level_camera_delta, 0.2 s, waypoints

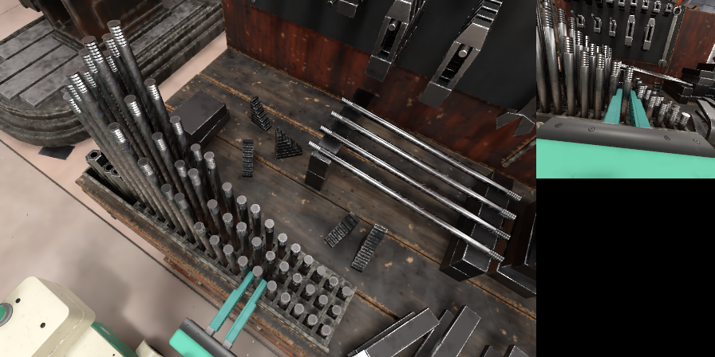R -22 602 110, 56 1 83, 83 0 -56, 17. Camera 722, 0 87 49, 100 0 0

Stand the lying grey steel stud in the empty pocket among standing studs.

R500505500500500500483
